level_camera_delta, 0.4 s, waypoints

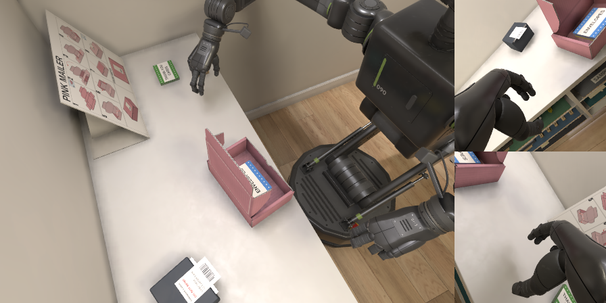R -95 684 665, -3 100 0, -56 -1 -83, 81, tips 15 -1 124, 23 95 126, 6 95 125, -10 40 66, -21 39 60. L 284 637 148, 0 100 0, 97 0 25, 43, tips 15 -18 124, 23 -76 125, 7 -76 125, -10 -40 66, -22 -39 59. Base. Camera 781, -4 86 50, 100 5 0

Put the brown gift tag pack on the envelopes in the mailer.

R500500500500499501501t500500500i500500500m500500500r500500500l500500500 L500500499500500500501t500500500m500500500l500500500 B500500472
